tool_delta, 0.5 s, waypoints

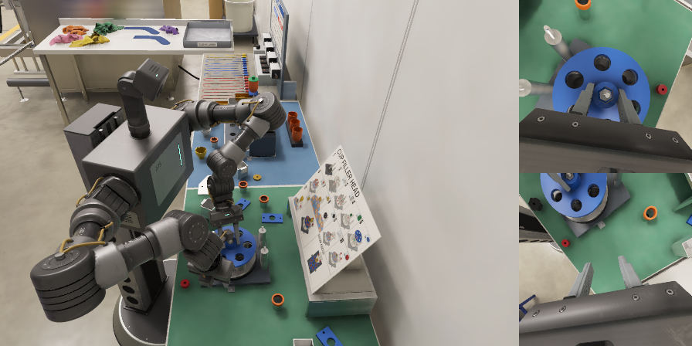R -93 851 558, 8 97 25, 95 0 -30, 46. L -72 959 779, 17 86 -48, -94 0 -33, 41. Base. Camera 1869, 2 64 77, 100 -3 0

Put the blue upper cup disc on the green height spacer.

R500500500 L500500500500500500515
